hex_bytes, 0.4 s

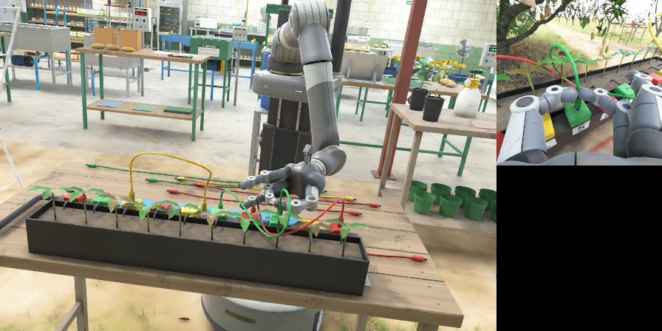R 111 432 929, -54 21 -82, -83 0 55, 0, tips 0 -15 159, 30 94 177, 0 8 161, -30 94 176. Base. Camera 572, 3 34 94, 100 -9 0

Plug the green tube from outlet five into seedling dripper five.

7A98157A4800800800FFF8008167ED80080C8018007D37E680080D800800800800
